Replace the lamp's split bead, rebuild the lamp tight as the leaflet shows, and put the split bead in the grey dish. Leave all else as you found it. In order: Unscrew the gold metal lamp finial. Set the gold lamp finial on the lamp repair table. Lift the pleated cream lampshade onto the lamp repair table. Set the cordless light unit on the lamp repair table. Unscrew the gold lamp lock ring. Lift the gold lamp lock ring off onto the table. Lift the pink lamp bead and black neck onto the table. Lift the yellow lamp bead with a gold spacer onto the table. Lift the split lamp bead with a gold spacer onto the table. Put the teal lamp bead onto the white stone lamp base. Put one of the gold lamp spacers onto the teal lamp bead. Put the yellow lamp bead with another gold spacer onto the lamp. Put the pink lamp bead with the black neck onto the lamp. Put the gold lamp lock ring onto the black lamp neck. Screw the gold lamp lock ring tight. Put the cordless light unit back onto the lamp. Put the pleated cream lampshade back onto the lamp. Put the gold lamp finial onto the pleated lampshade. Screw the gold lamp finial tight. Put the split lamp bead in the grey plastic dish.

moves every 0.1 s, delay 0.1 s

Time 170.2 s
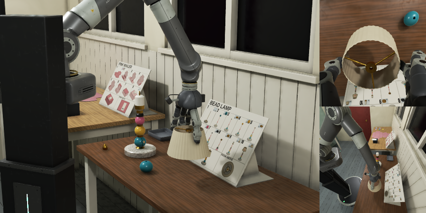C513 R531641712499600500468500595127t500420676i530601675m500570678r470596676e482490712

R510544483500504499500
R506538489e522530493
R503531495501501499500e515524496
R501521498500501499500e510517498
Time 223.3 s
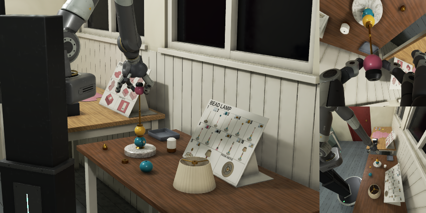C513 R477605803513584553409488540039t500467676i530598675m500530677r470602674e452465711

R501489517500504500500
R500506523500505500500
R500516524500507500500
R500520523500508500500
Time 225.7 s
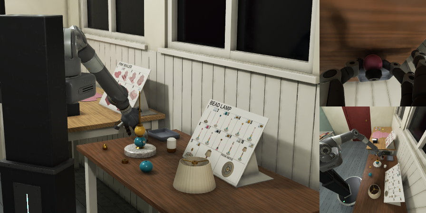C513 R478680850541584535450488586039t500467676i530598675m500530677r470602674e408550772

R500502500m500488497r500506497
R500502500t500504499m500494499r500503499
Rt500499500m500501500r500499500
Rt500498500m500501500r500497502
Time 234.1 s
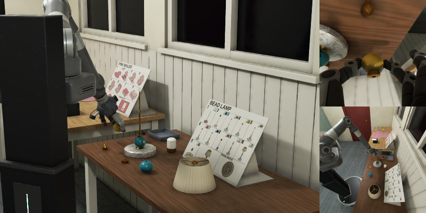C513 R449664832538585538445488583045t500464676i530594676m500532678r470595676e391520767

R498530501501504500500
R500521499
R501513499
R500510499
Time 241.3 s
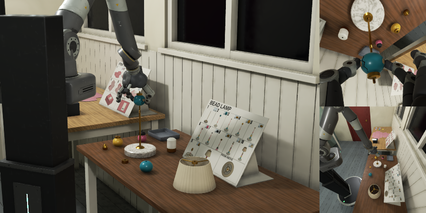C513 R477619803513584553409488540051t500461675i530596675m500536678r470598676e443472730

R500468500
R501478500
R502484500
R501485499
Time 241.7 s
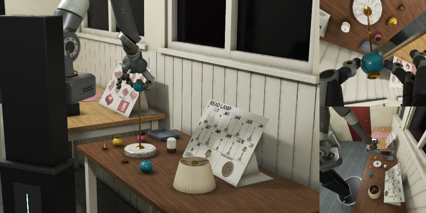C513 R477604803513584552409489540051t500461675i530595676m500536678r470598676e446464715

R505488494
R513495486
R521506478
R526517472
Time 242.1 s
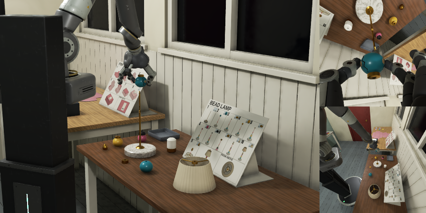C513 R482599798513584553409488540051t500461675i530595676m500536678r470597676e456464702

R527526470
R527531470
R528532470500501500500
R527533470500503500500
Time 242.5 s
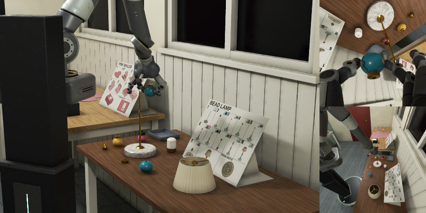C513 R494612785512584553409488540051t500461675i530595676m500536678r470597676e461469707

R526535471500505500500
R525536473500507499500
R524537474500508499500
R523539475499508500500
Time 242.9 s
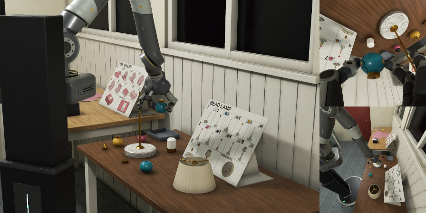C513 R505628772516584552413488547051t500461675i530595676m500536678r470597676e470479714

R522540476499509500500
R521542477500509499500
R518543479500509499500
R516544481500509499500
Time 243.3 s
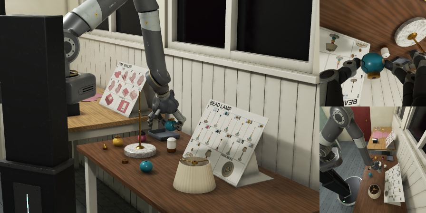C513 R514644763522584549419487557051t500461675i530595676m500536678r470597676e478490718

R514546484500509500500
R511547487500508500500
R508544491500506499500
R504537495500504499500e511536507
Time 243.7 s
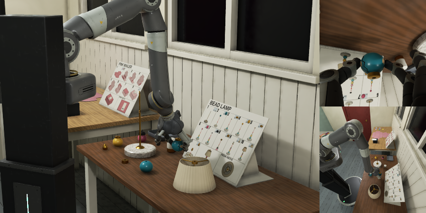C513 R521665755528584546427487567051t500461675i530595676m500536678r470597676e487509724

R501528498500503500500
R500518499
R499512500
R499509500
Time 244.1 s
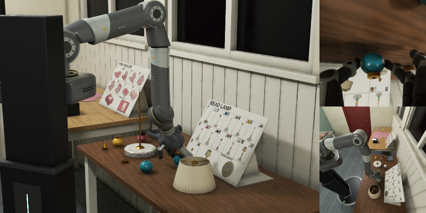C513 R522678754530584545430488570051t500461675i530595676m500536678r470597676e491522726

R500506501
hold
Rt500505499m500492499
Rt500501500m500499500
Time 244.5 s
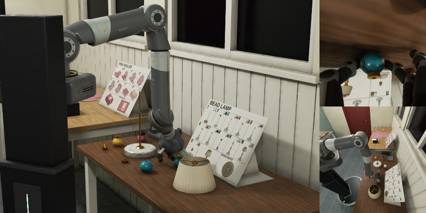C513 R522681754530584545430488570051t500461675i530595676m500536678r470597676e492525726

R500500500t500499500m500501500
Rt500497500m500502500
Rt500496500m500503500
Rt500492500i500507497m500508500r500506497
Ri500517491m500508500r500516491
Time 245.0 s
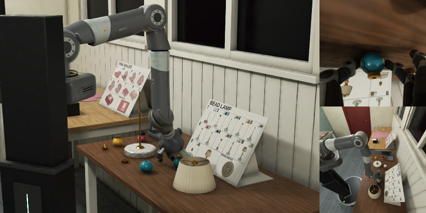C513 R522681754530584545430488570057t500458676i530595676m500538678r470597676e492525726

Rt500495500i500523486m500506500r500521487
Ri500520487r500517488
R500496500i500513490r500511491
R500490500i500508493r500509492
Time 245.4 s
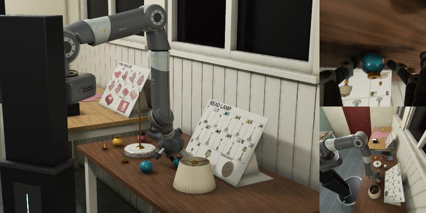C513 R522681754530584545430488570070t500452676i530616664m500545678r470616665e492525726

R500482500
R500475500i500503497r500505496
R496473498500498500500r500505496
R489476496500496500500i500501499r500504496
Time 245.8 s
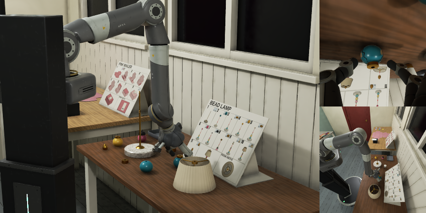C513 R522673754530584545430488570070t500452676i530623658m500546678r470621660e490517725

R480481492500492500500
R470485489500487500500
R464489487500485500500
R463493486500484500500r500503497
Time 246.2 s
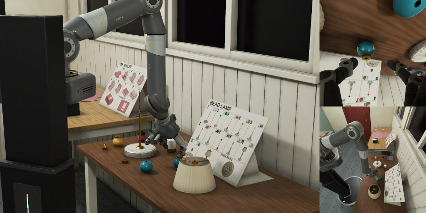C513 R511664750523584549419488558070t500452676i530624657m500546678r470621660e487507722

R463496487500483500500
R462499486500483501500
R464502487500485501500r500503497
R469507489500488501500
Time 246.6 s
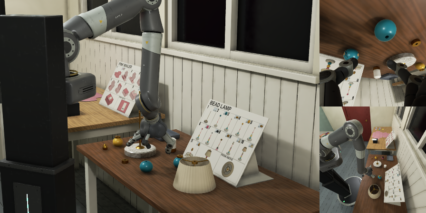C513 R494662744510584553407488536070t500452676i530624657m500546678r470620661e487506722

R478510493500492501500
R489511496500496500500r500503497
R496508498500498500500
Rr500506495
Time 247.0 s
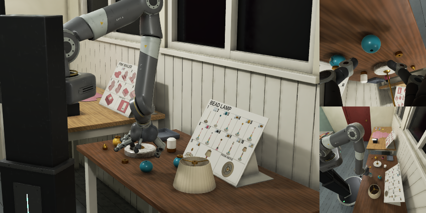C513 R486666741504584554404488526070t500452676i530624657m500546678r470619662e488511723

Rr500507494
hold
R500500500
R500503500
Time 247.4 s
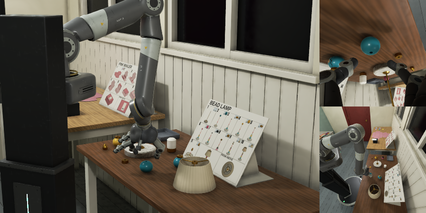C513 R486667741504584554404488526070t500452676i530624657m500546678r470624658e489512723

R500509499
R501515499
R501521499
R500522499
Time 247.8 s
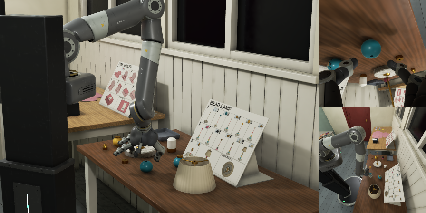C513 R486672741504584554404488526070t500452676i530624657m500546678r470625657e491519724

R500518500
R500513500
R499510500t500501500m500499500
R499507500t500509500m500491500
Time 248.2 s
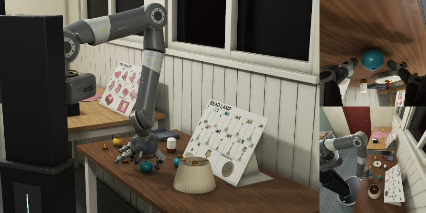C513 R486679741504584554404488526070t500452676i530624657m500546678r470625657e492524725

Rt500512500m500488500
R500500500500499500500t500512500m500488500
Rt500507500m500494500
Rt500501500i500499501m500495499r500499501
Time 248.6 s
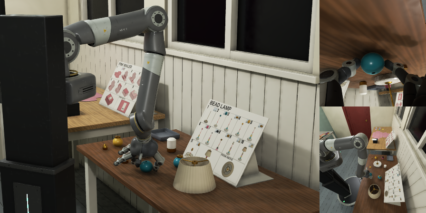C513 R486681741503584554404488525053t500460676i530624657m500537678r470625657e493526725

Rt500504499i500495504m500489497r500496504
Rt500507498i500493506m500484496r500491507
Rt500508498i500492506m500486497r500491508
Rt500511498i500492506m500485497r500492506
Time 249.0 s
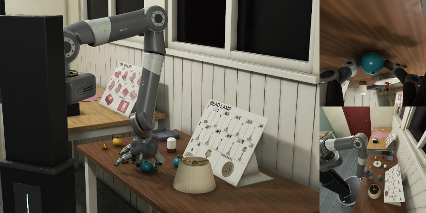C513 R486681741503584554404488525052t500460676i530621660m500536678r470621661e493526725

R500495500i500492506r500492506
R500489500i500492505r500492505
R503480503i500492505r500492505e497478494
R508471507500501500500i500492505r500492505e493468494
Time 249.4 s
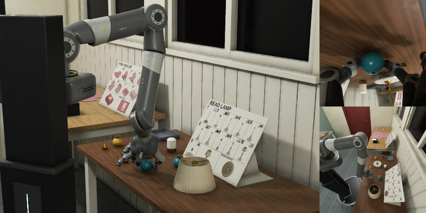C513 R486677741503584554404488525051t500461676i530610668m500536678r470609669e492521724

R512464512i500492505m500484496r500492505
R516460518500501500500i500492504r500493504
R517457522500502500500i500492504r500496502
R517457525500502500500i500493504
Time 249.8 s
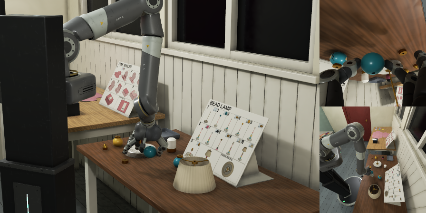C513 R491663746504584554404488526051t500461676i530602673m500536678r470601674e487507723

R515458526500502500500r500498501
R512458527500503500500
R509458528500503500500
R505457529500502500500
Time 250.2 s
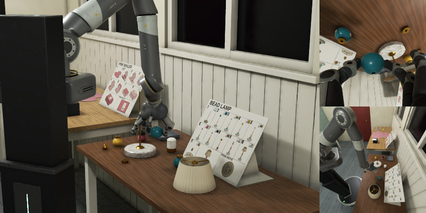C513 R498641759507584553406488531051t500461676i530595676m500536678r470598675e473484719

R501458530500502500500
R497458530501503500500
R493459530501503500500
R489460531500502500500
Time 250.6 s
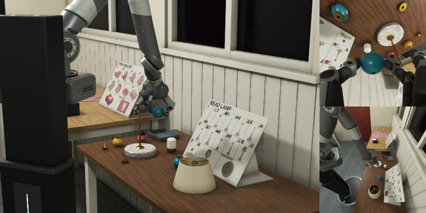C513 R498625770509584553407488534051t500461676i530595677m500536678r470598675e463474715

R485462531500502500500
R480464532500503501500
R475468532
R472472532500502500500
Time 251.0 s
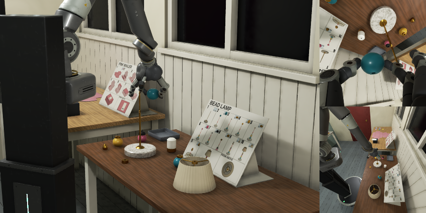C513 R492608784511584553408488538051t500461676i530595677m500536678r470598675e451464710

R472482531
R475492529500501500500
R483500523
R491505515
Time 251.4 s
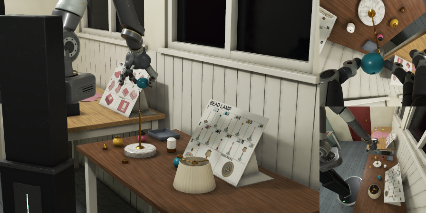C513 R479599800512584552409488540051t500461676i530595677m500536678r470598675e443462712

R497505507
R499502503501500500500
hold
hold
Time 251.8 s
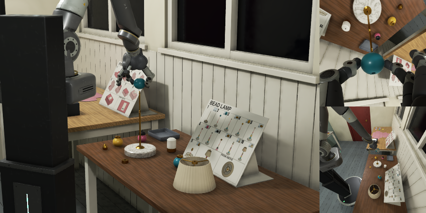C513 R477601803512584553409488541051t500461676i530595677m500536678r470598675e443463715

R501500499
R500504499
R499508500
R499509500
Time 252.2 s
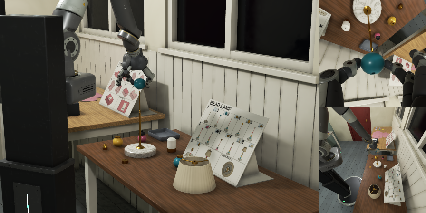C513 R477602802512584553409488541051t500461676i530595677m500536678r470598675e442463716

R500510500
R501513500
R501517500
R500527500
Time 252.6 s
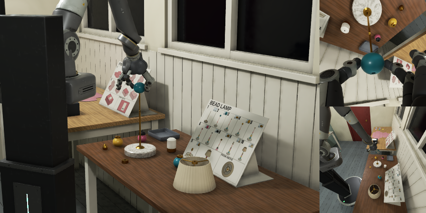C513 R477607803512584553409488540051t500461676i530595677m500536678r470598675e441465721

R500535500
R500541500
R500544499
R500545499
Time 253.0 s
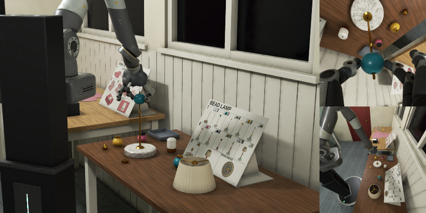C513 R477625803512584553409488540051t500461676i530595677m500536678r470598675e440478739

R500544500
R500545499
R500545499
R500545499
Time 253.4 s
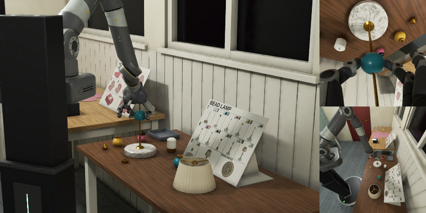C513 R477645803512584553409488540051t500461676i530595677m500536678r470598675e442495752

R500544500
R500540500
R500533499
R500524499
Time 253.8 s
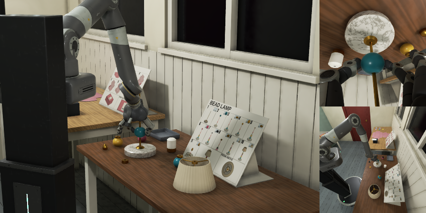C513 R477662803512584553409488540051t500461676i530595677m500536678r470598675e444508759

R499516499
R500511500
R500509500
R500505500
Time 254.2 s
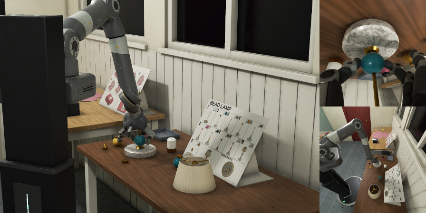C513 R477670803512584553409488540051t500461676i530595677m500536678r470598675e444517762

Rt500507499m500488498r500499500
Rt500502499m500496499r500499500
Rt500499500m500501500r500501500
Rt500498500m500502500r500501500
Rt500497500m500503500
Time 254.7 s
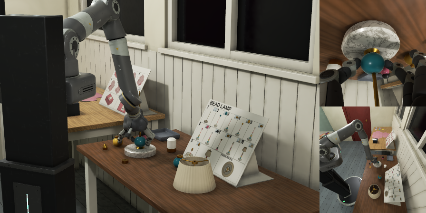C513 R477672803512584553409488540054t500460676i530595677m500537678r470598675e444518762

Rt500496500m500504500
Rt500492500i500515492m500508500r500513492
Ri500522487r500515491
Rt500495500i500522486r500515490
Ri500514490m500502500r500513490
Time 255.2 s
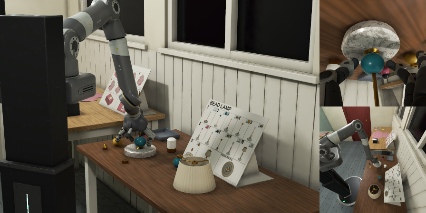C513 R477672803512584553409488540069t500453676i530610668m500545678r470610669e444518762

R499499498i500510492r500512491
R497499493i500507494r500510492
R494498486
R490496476
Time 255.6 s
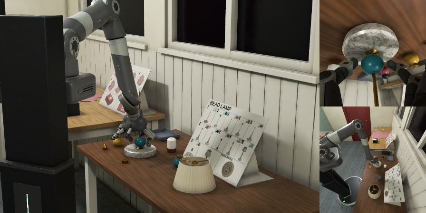C513 R476671800512584553409488540070t500452676i530623659m500546678r470623659e444517762

R489495470t500505500m500495500
R498493469500501499500t500512500i500501499m500488500r500501499
R512492470499502499500t500512500m500488500
R529491474499503499500t500503500m500498500
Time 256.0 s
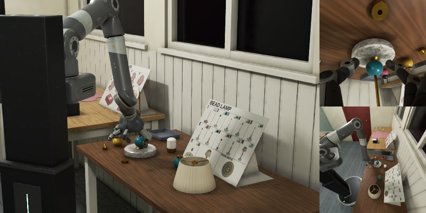C513 R475668786514584552410489542054t500460676i530624657m500537678r470624657e445514761

R541489477499504498500t500504499i500498502m500494499r500498502
R546488478498505498500t500504500i500500501m500496500r500501500
R547489478498506497500t500503499i500499501m500495499r500499501
R546490477498506497500t500507499i500495504m500491498r500497503
